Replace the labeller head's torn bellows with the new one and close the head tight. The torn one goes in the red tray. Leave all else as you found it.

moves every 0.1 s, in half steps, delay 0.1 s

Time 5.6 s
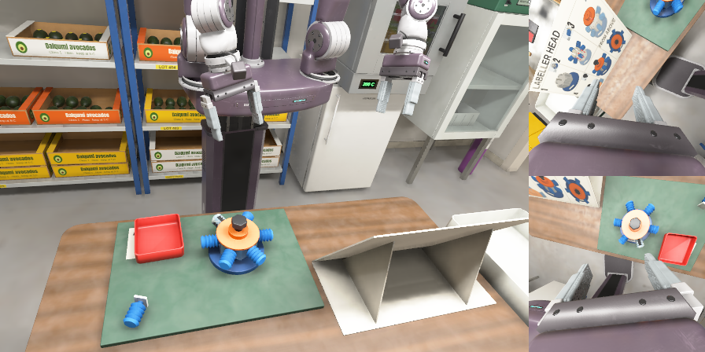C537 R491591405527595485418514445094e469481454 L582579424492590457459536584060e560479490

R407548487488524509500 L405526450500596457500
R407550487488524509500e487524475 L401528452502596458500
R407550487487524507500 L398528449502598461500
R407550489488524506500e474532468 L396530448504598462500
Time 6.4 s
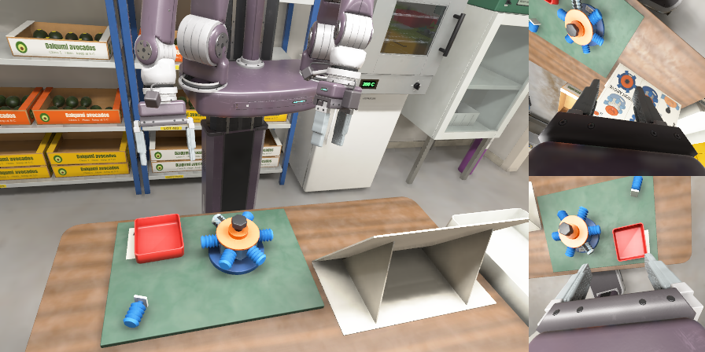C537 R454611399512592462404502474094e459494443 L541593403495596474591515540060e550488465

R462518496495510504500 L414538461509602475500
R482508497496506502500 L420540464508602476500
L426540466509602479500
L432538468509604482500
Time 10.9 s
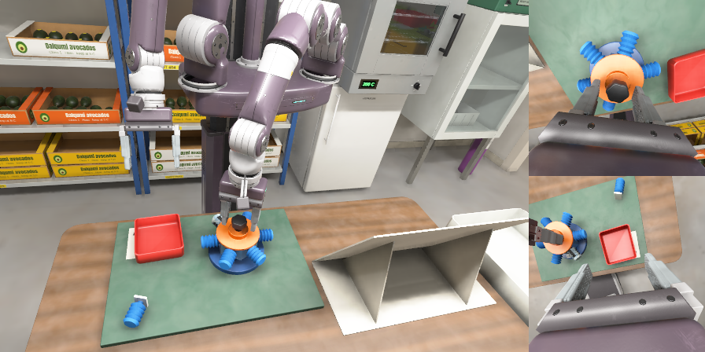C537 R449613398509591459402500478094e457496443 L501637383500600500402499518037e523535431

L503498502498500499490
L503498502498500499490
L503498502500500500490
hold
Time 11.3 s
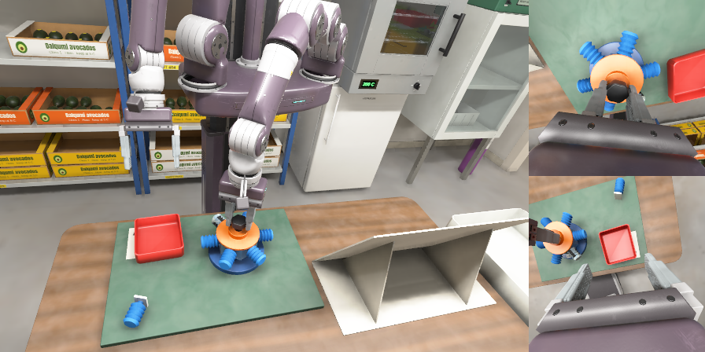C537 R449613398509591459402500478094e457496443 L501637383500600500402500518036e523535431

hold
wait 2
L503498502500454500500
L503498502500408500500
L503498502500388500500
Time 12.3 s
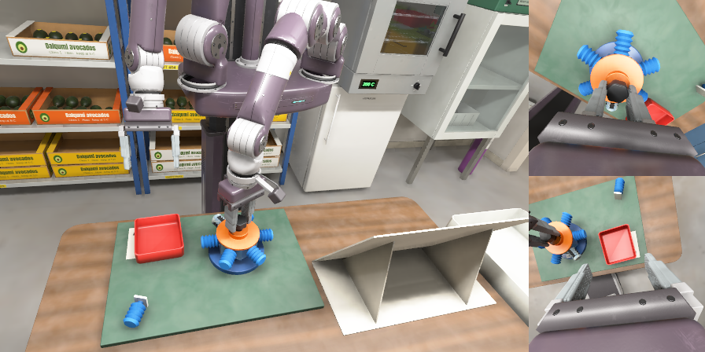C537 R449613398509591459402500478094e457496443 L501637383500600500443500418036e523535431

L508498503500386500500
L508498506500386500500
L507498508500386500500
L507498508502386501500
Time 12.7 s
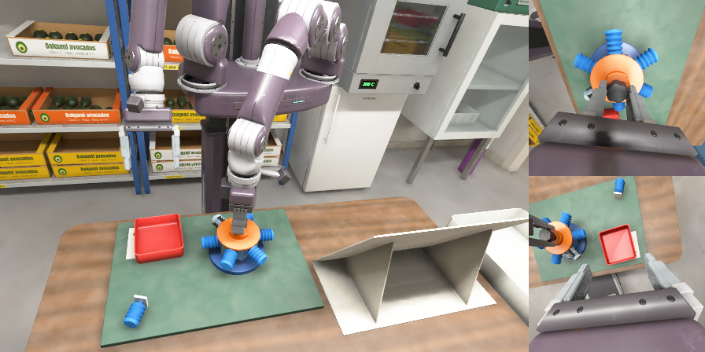C537 R449613398509591459402500478094e457496443 L501637382500600499522500402036e523535431

L506498509502386501500
L504498511503386500500
Re498500499 L504498511503386500500e496498495
L503498512504386501500
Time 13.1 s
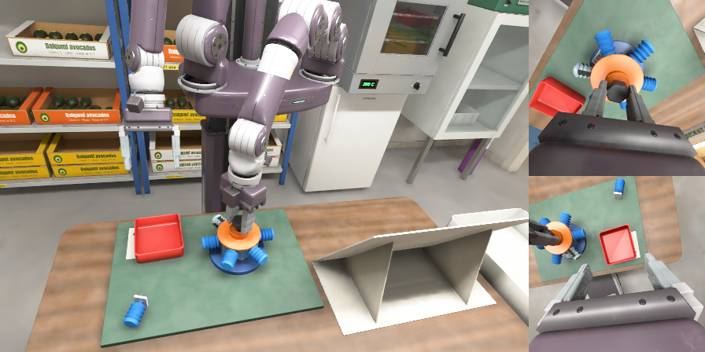C537 R449613398509591459402500478094e457496443 L501637382500600499587499451036e523535431

L503498512503386502500
L501498511503386502500
L501498511503386502500
L500498510502386504500
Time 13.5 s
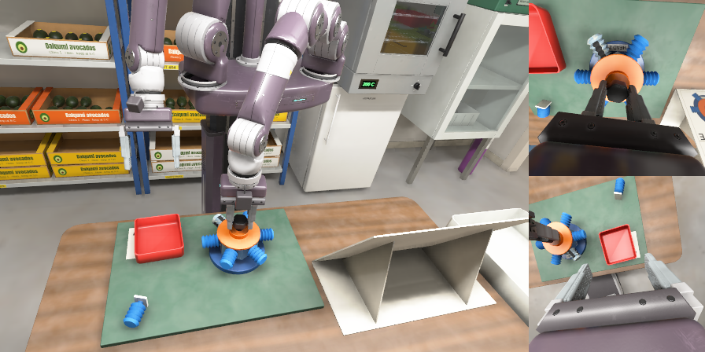C537 R449613398509591459402500478094e457496443 L502637382501600499595499531036e522535431

L500498510502386504500
L498498509500386503500
L498498509499386504500
L497498508499388504500
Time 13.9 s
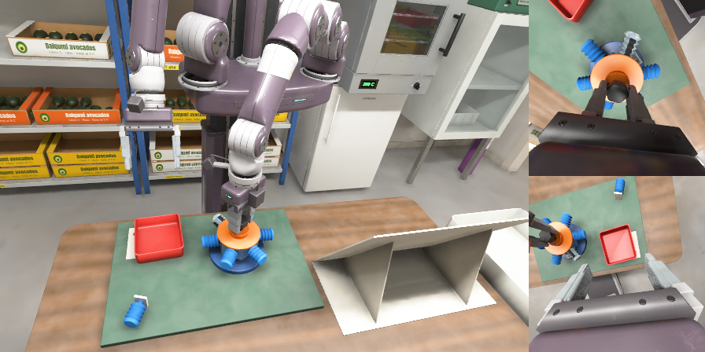C537 R449613398509591459402500478094e457496443 L502637383501600500542499591036e523535431

L497498508498386503500
L495498506499386502500
L496498505499388502500
L496498505499388502500
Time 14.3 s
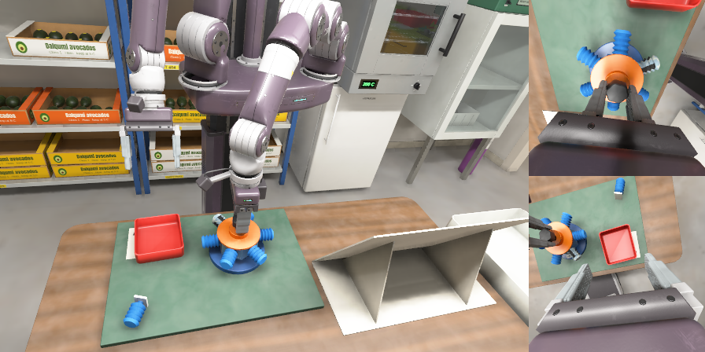C537 R449613398509591459402500478094e457497443 L502637383500600501461499592036e523535431

L498498503499394502500
L496498502499432502500
L497498500497474500500
L497498500497494500500
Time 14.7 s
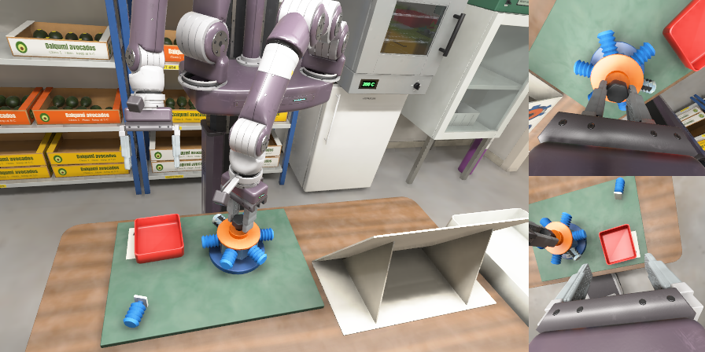C537 R449613398509591459402500478094e457497443 L502637383500600501422500562036e523535431

hold
hold
L500498503500500500500
hold
hold
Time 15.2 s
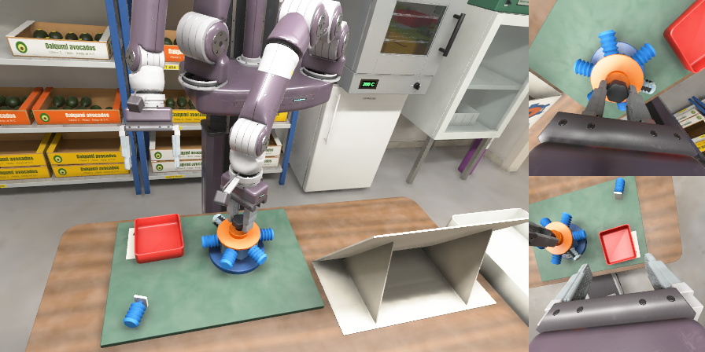C537 R449613398509591459402500478094e457497443 L502637383500600501421500562036e523535431

hold
L500498503500500500518
hold
hold
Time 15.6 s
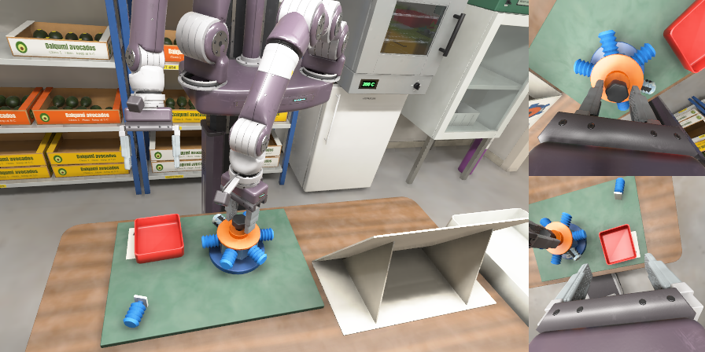C537 R449613398509591459402500478094e457497443 L502637383500600501421500562054e523535431

hold
L502498501500504500500
L500498500497540500500
L499498502497586500500
L498498503500614500500
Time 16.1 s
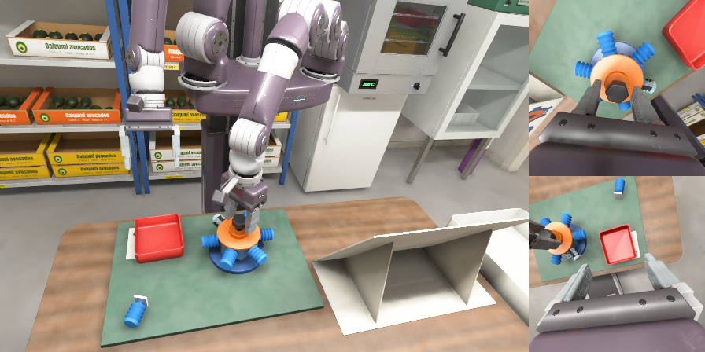C537 R449613398509591459402500478094e457497443 L502637383500600500435500576054e523535431

L500498503500622500500
L502498501500622500500
L503498502500622500500
L502498504498620499500
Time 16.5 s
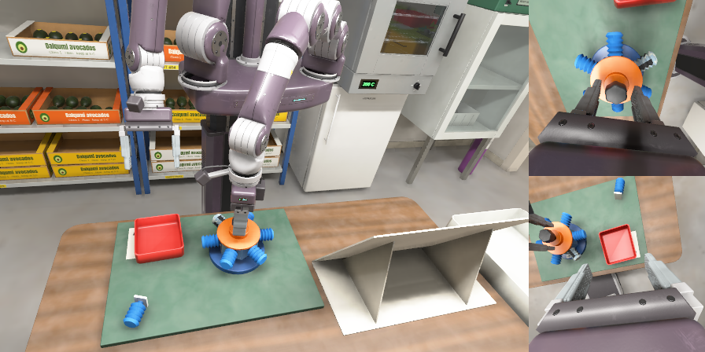C537 R449613398509591459402500478094e457497443 L501637383500600500519500598054e523535431

L500498503498620499500
L500498503500622500500
L502498501500622500500
L502498501500622500500
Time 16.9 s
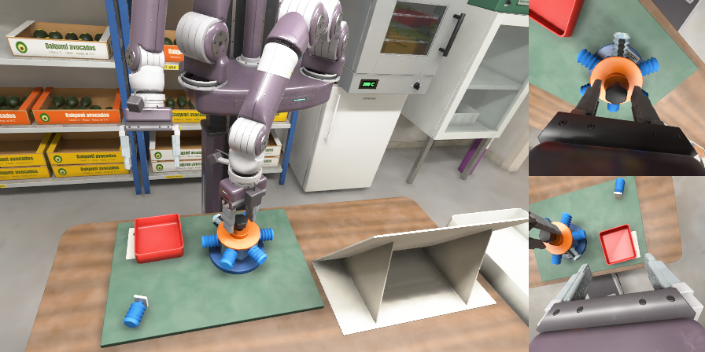C537 R449613398509591459402500478094e457497443 L501637383500600500588500547054e523535431

L500498503498622499500
L500498503498622499500
L500498503498622499500
L503498502501622498500
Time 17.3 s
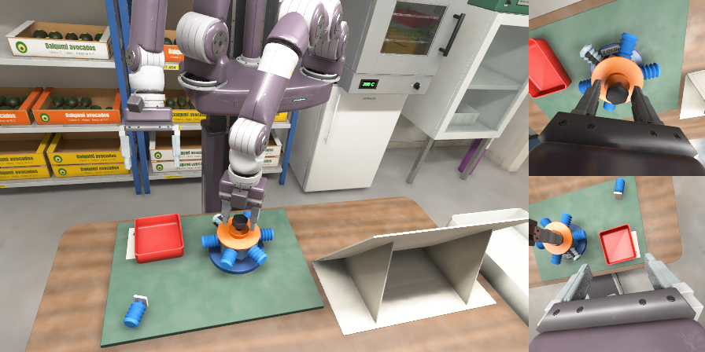C537 R449613398509591459402500478094e457497443 L501637383500600500592500460054e523535431

L503498502501620498500
L500498503498620499500
L500498503497622500500
L500498503500622500500
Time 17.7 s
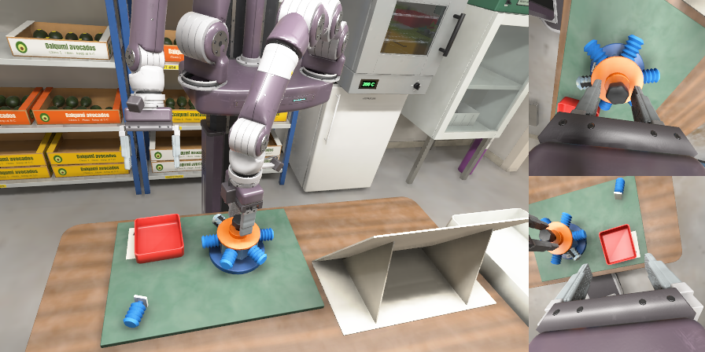C537 R449613398509591459402500478094e457497443 L501637383500600500526500403054e523535431

L502498501500622500500
L502498501498622499500
L502498501498618499460
L500498503500580500460
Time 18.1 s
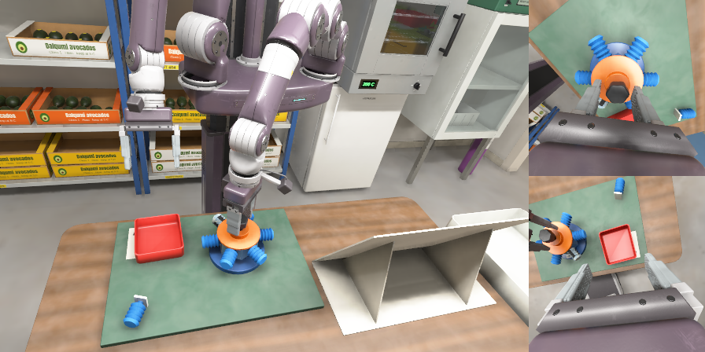C537 R449613398509591459402500478094e457497443 L502637383500600500440500420054e523535431

L500498503500534500460
L502498504500506500490
L502498504500496500490
L502498504500458500490
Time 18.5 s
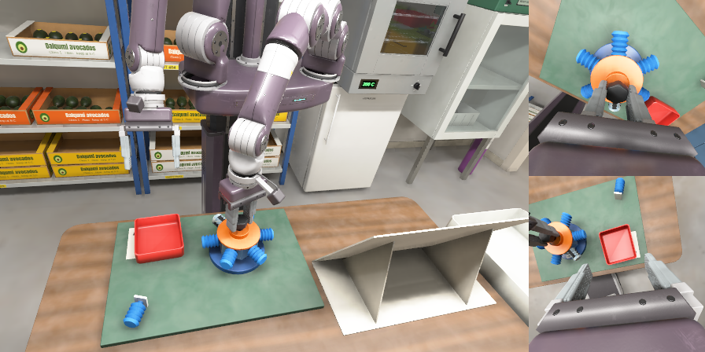C537 R449613398509591459402500478094e457497443 L501637383500600500422500437036e523535431

L502498504500412500500
L502498504500386500500
L502498504500378500500
L502498504499376502500
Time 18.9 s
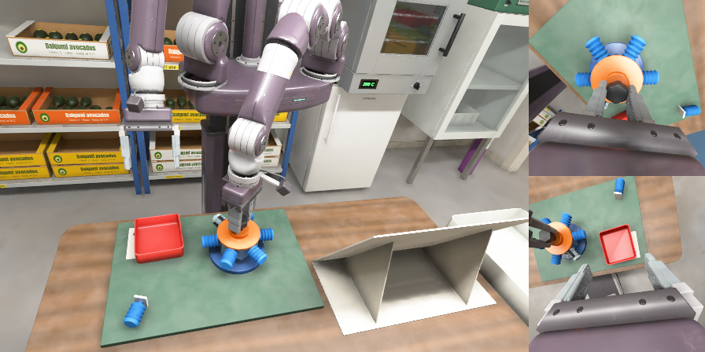C537 R449613398509591459402500478094e457497443 L501637383500600500475500403036e523535431

L502498504499376502500
L502498504500376500500
L501498506500376500500
L501498506499376502500
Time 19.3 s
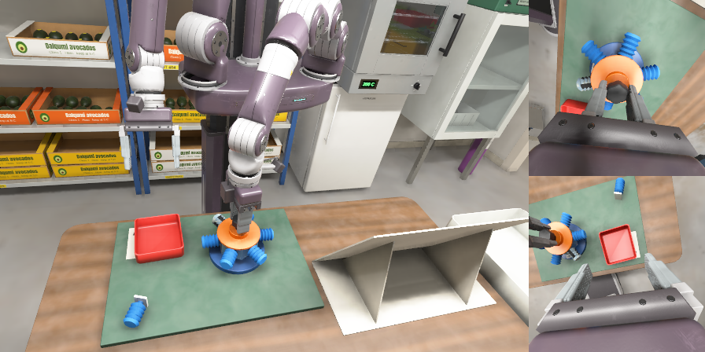C537 R449613398509591459402500478094e457496443 L501637383500600500560500420036e523535431

L501498506500378503500
L501498506502378501500
L501498506502378501500
L501498506500378503500
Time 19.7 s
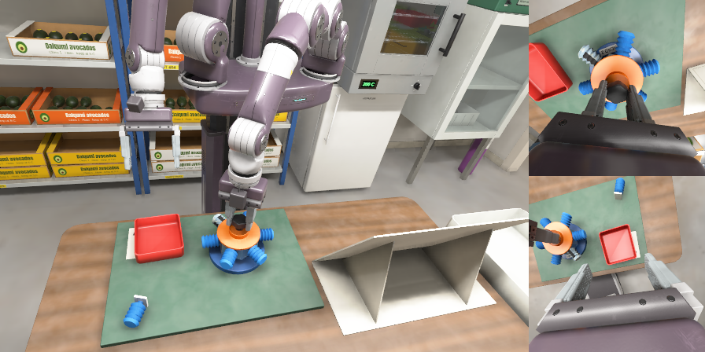C537 R449613398509591459402500478094e457497443 L502637383501600500600499497036e523535431

L501498506500378503500
L501498506500378503500
L501498506500376503500
L501498506500378503500
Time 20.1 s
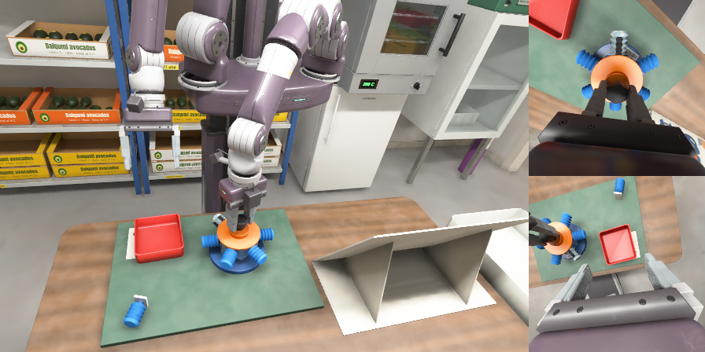C537 R449613398509591459402500478094e457497443 L502637383501600500564499577036e523536431

L499498504499378504500
L499498504499378502500
L499498504499378502500
L499498504499376502500
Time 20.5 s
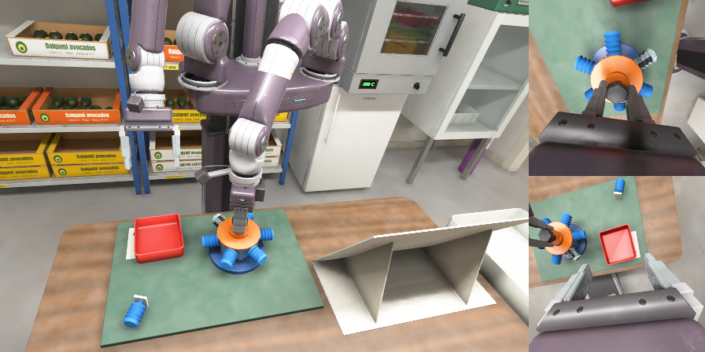C537 R449613398509591459402500478094e457497443 L502637383500600501480499598036e523536431

L499498504499380502500
L499498504500418500500
L499498504500466500500
hold
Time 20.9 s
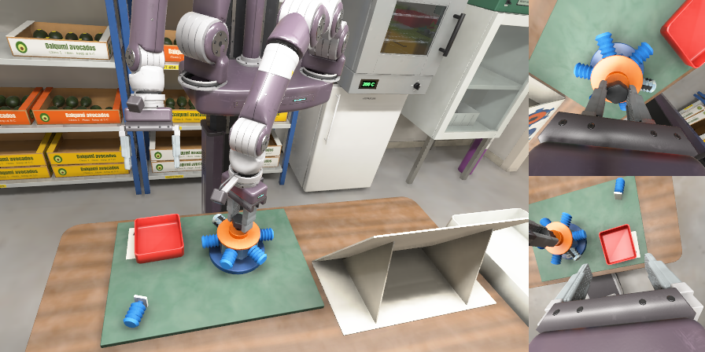C537 R449613398509591459402500478094e457497443 L502637383500600500422500563036e523535431

hold
L499498504500500500518
hold
hold
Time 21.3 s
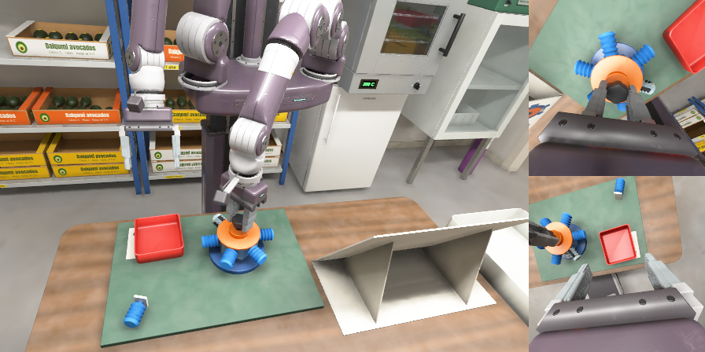C537 R449613398509591459402500478094e457497443 L501637383500600501421500562054e523535431

hold
L502498501498518499500
L502498501498564499500
Re500500500 L502498501500604500500e498494496
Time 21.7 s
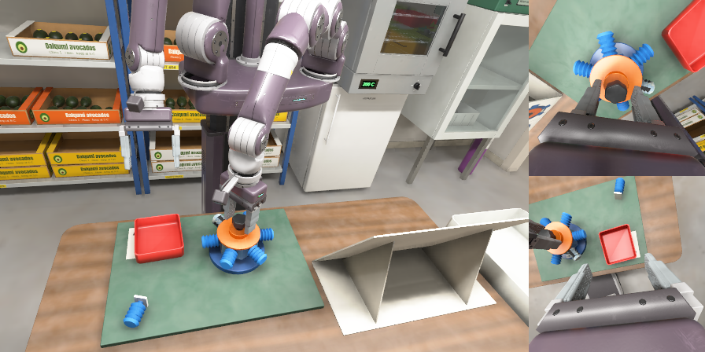C537 R449613398509591459402500478094e457497443 L501637383500600500429500570054e523535431

L502498501500620500500
L502498504500622500500
L500498503500620500500
L502498501500620500500
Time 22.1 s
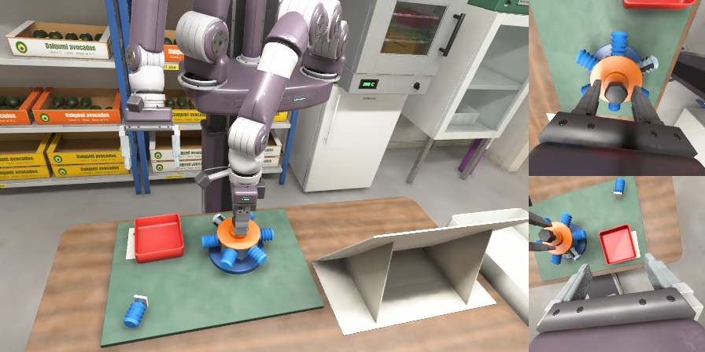C537 R449613398509591459402500478094e457497443 L501637383500600500507500600054e523535431

L502498501500622500500
L502498504500622500500
L502498504498622499500
L500498503498622499500
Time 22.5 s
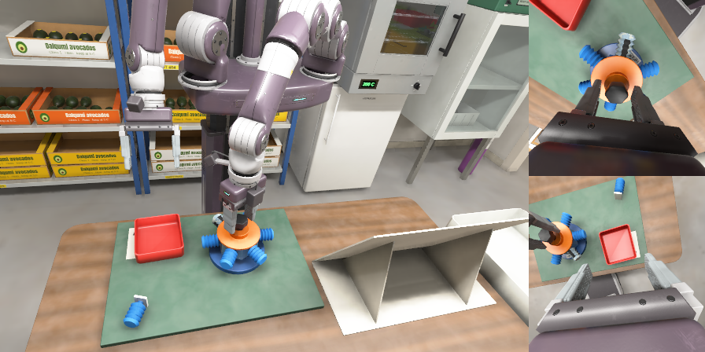C537 R449613398509591459402500478094e457497443 L502637383500600500582500557054e523534431

L500498503500622500500
L502498501500622500500
L502498501500622500500
L502498501498620499500
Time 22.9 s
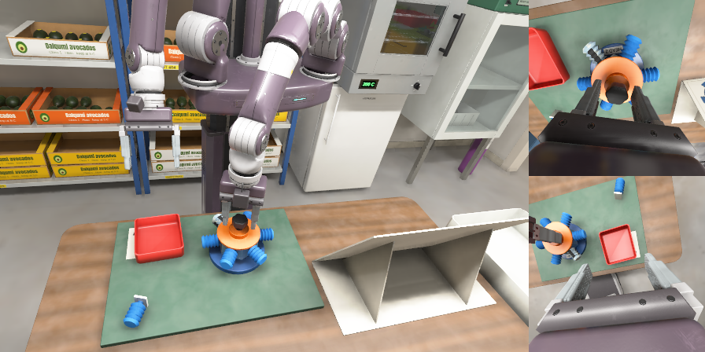C537 R449613398509591459402500478094e457497443 L501637383500600500595500470054e523535431

L500498503498622499500
L500498503498622499500
L502498504501622498500
L502498504501620498500
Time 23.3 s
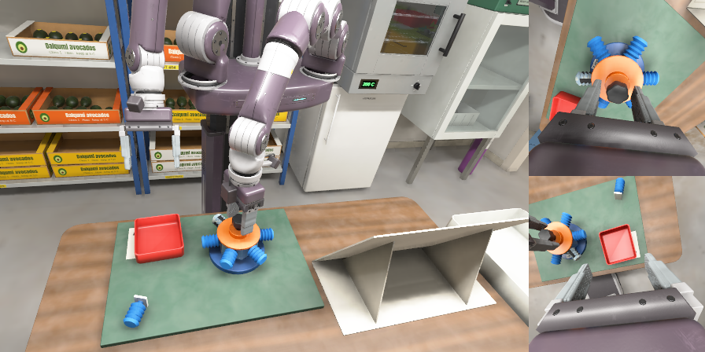C537 R449613398509591459402500478094e457497443 L501637383500600500536500407054e523535431

L502498501498622499500
L502498501497622500500
L500498503500622500500
L500498503500602500460
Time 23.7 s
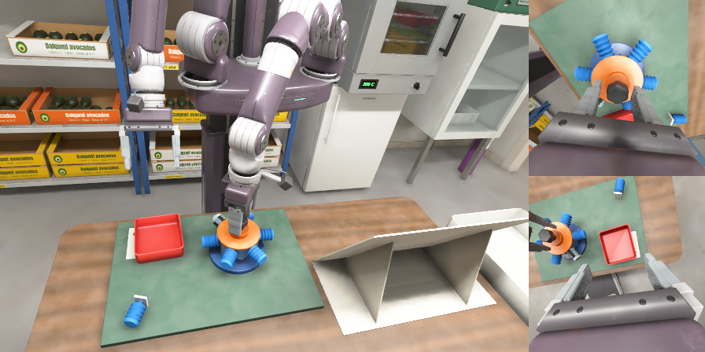C537 R449613398509591459402500478094e457497443 L502637383500600500450500414054e523535431

L502498501500556500460
L502498501500518500460
L503498502498502499490
L503498502500480500490
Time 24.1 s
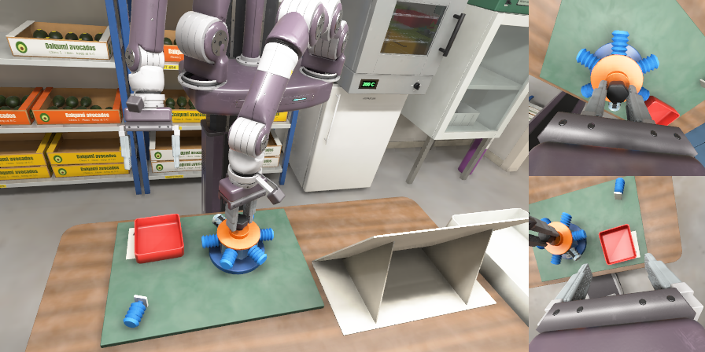C537 R449613398509591459402500478094e457497443 L501637383500600500422500438036e523535431

L503498502500434500490
L503498502500396500500
L503498502500380500500
L502498504500376500500
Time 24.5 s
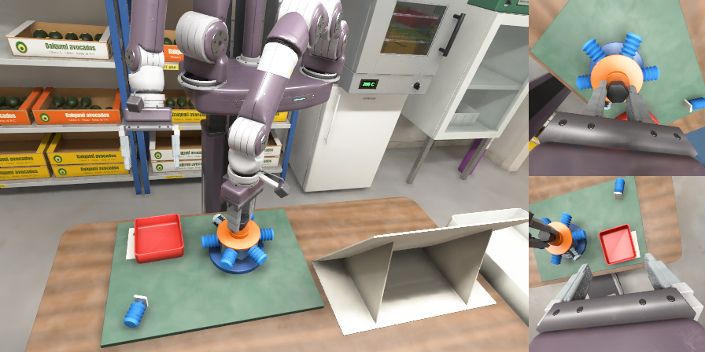C537 R449613398509591459402500478094e457497443 L501637383500600500464500407036e523535431

L502498504500376500500
L504498505500376500500
L504498505499376502500
L504498505499376502500
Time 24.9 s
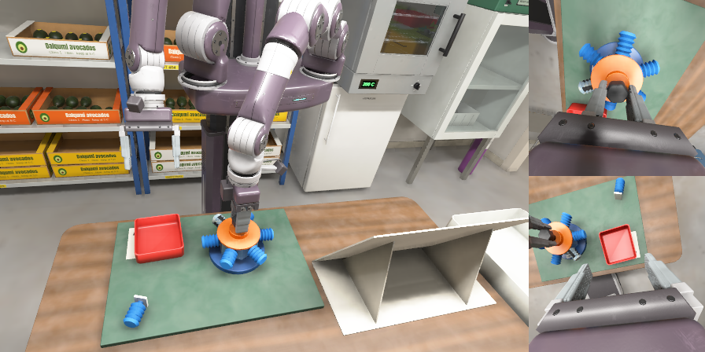C537 R449613398509591459402500478094e457497443 L501636383500600500551500414036e523535431

L502498507502376501500
L502498507502376501500
L502498507502376501500
L502498507502378501500
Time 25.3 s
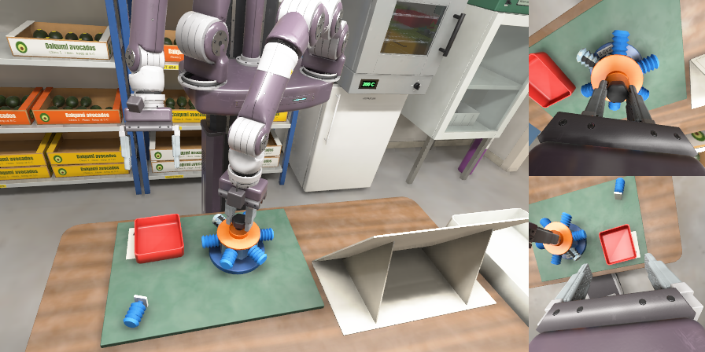C537 R449613398509591459402500478094e457497443 L501636382500600499599499486036e523535431

L501498508500376503500
L500498507500376503500
L500498507500376503500
L500498507500376503500
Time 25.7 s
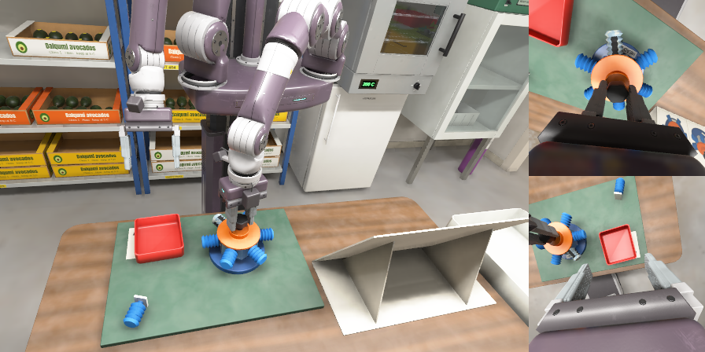C537 R449613398509591459402500478094e457497443 L502636383501600500573499569036e523535431

L498498506499376504500
L498498506499376504500
L498498506499376502500
L499498504499376502500
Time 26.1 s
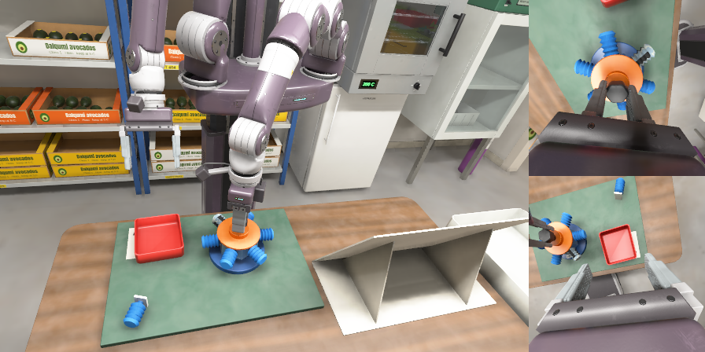C537 R449613398509591459402500478094e457497443 L502636383500600501491499600036e523535431

L499498504499378502500
L498498503499394502500
L498498503500442500500
L499498502500482500500
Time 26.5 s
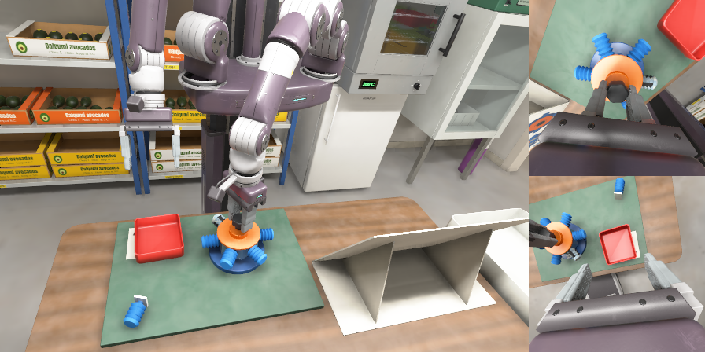C537 R449613398509591459402500478094e457497443 L502636383500600500423500564036e523535431

hold
hold
L499498502499498502518
hold
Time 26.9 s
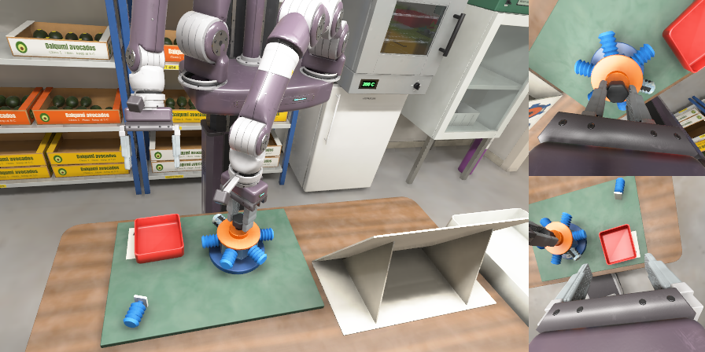C537 R449613398509591459402500478094e457497443 L502636383500600500421500562047e523535431

hold
hold
L502498504498520499500
L502498504498564499500
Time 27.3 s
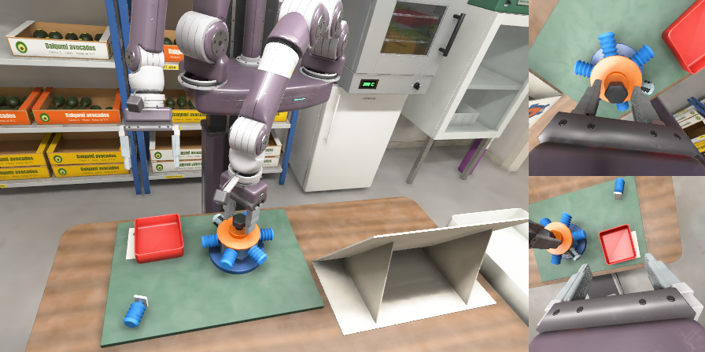C537 R449613398509591459402500478094e457497443 L501636383500600500425500566054e523535431

L500498503500602500500
L502498501500620500500
L502498501500622500500
L500498503498622499500
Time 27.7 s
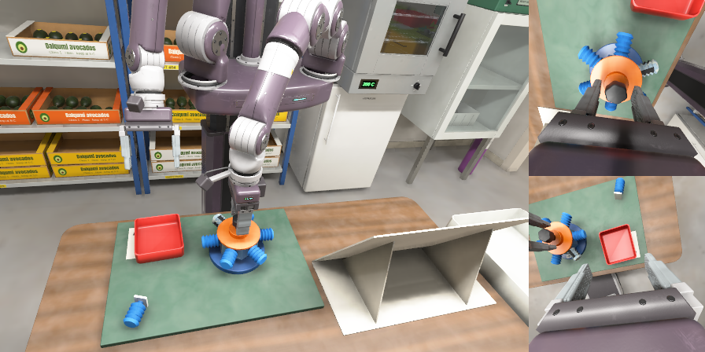C537 R449613398509591459402500478094e457497443 L501636383500600500496500600054e523535431

L500498503498622499500
L500498503500622500500
Re500500500 L503498502500622500500e498496493
L503498502498622499500
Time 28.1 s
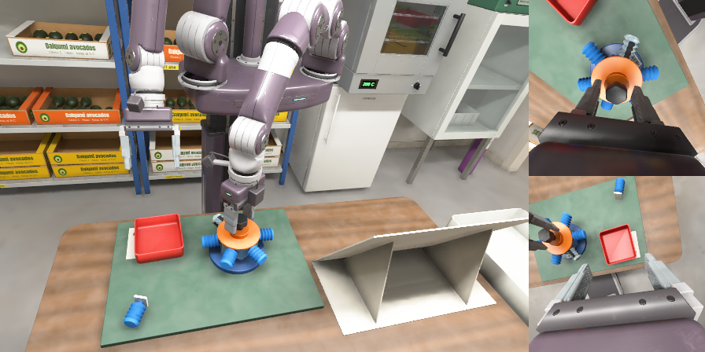C537 R449613398509591459402500478094e457497443 L501636383500600500576500565054e523534431

L500500503498622499500
L500498503501622498500
L500498503501622498500
L502498501498622499500
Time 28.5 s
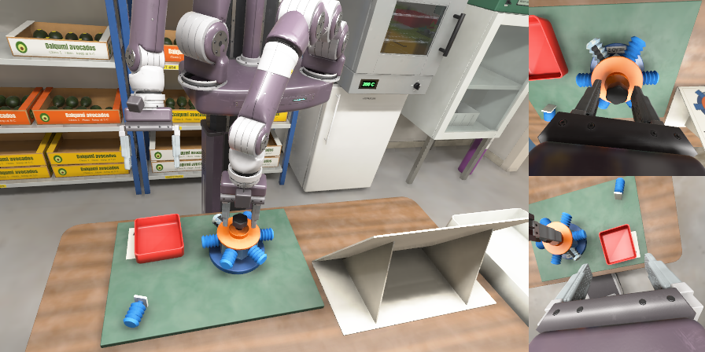C537 R449613398509591459402500478094e457497443 L501636383500600500598500481054e523534431

L502498501498622499500
L502498504500620500500
L502498504500620500500
L502498501498622499500
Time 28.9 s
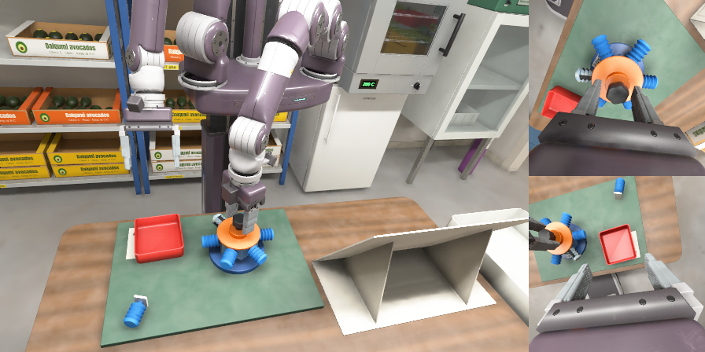C537 R449613398509591459402500478094e457497443 L502636383500600500547500412054e523534431

L502498501498622499500
L500498503500622500500
L500498503500622500500
L500498503498622499500
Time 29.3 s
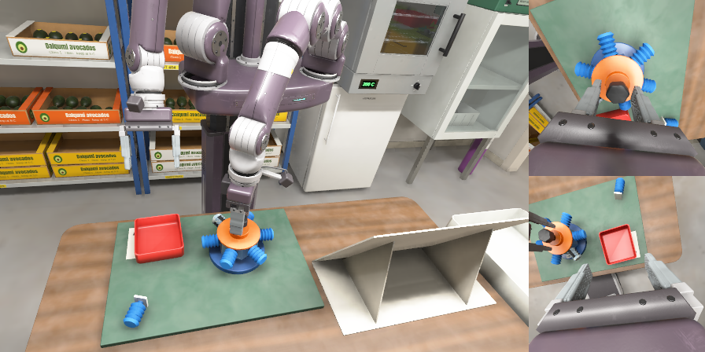C537 R449613398509591459402500478094e457497443 L501636383500600500460500408054e523535431

L502498501498602499460
L502498501500556500460
L500498503500518500460
L502498504500502500490
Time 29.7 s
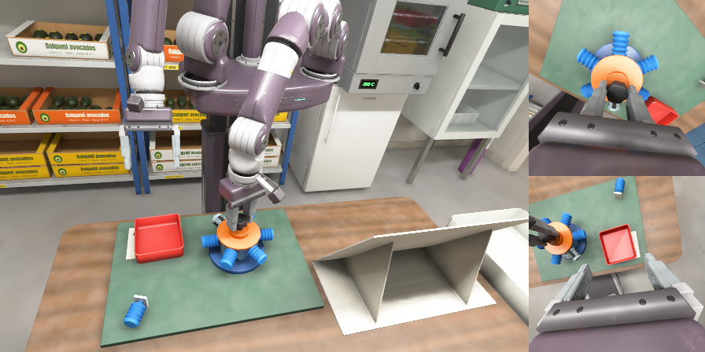C537 R449613398509591459402500478094e457497443 L501636383500600500422500437036e523535431

L502498504500480500490
L502498504500434500490
L502498504500396500500
L502498504500380500500
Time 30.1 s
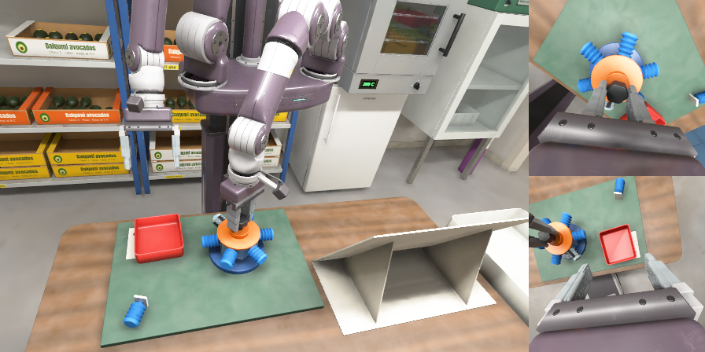C537 R449613398509591459402500478094e457497443 L501636383500600500454500411036e523535431

L502498504499378502500
L502498504499378502500
L502498504499378502500
L502498504500378500500
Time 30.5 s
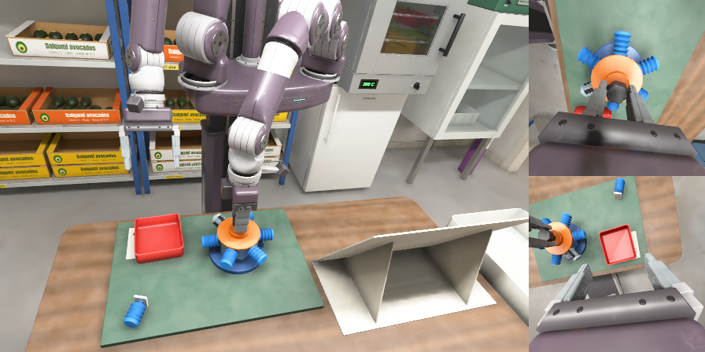C537 R449613398509591459402500478094e457497443 L501636383500600500541500409036e523535431

L502498504500378500500
L501498506502378501500
L501498506502378501500
L501498506500378503500
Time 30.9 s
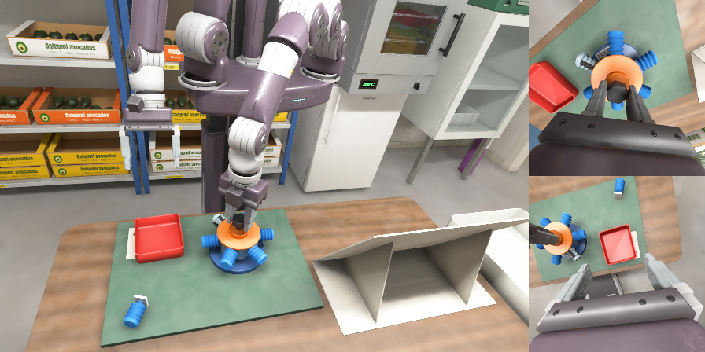C537 R449613398509591459402500478094e457497443 L501636383500600500597500476036e523535431

L501498506500378503500
L501498506500378503500
L501498506500378503500
L501498506500378503500
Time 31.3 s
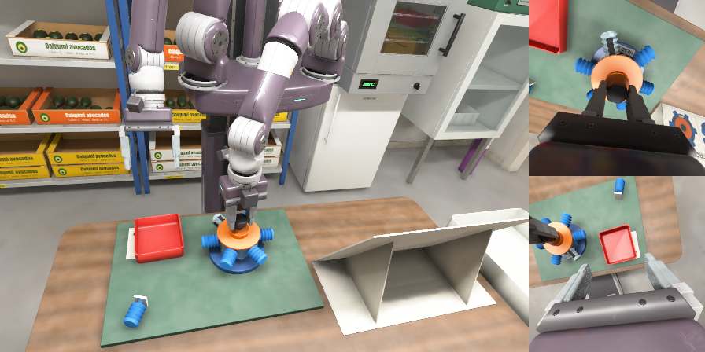C537 R449613398509591459402500478094e457497443 L502636383501600500580499561036e523535431

L501498506500378503500
L499498504500378503500
L499498504499378502500
R500498503 L499498504499378502500
